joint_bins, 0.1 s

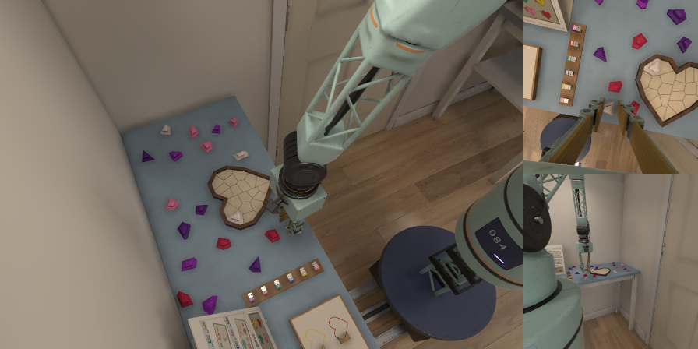R joints 27 45 119 -1 15 -30, 629 -307 76, 2 -1 -100, 7 -100 1, 33. Torso joints 202. Base. Camera 860 -7 986, -22 -45 -87, -90 43 1

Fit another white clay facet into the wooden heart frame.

128 129 129 127 127 127 47 128 128 128 128
